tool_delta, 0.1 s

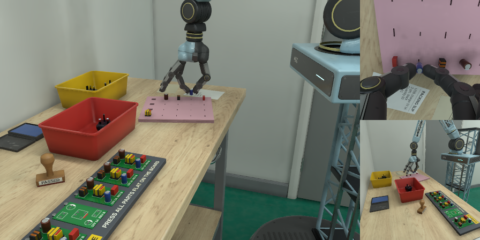R 42 372 1200, -5 100 0, -100 -5 4, 8, tips 0 -18 176, 30 107 170, 0 14 178, -30 108 170. Camera 431, 0 39 92, 100 0 0

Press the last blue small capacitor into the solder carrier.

R501500497500500500492t500505498i500496502m500493497r500496502
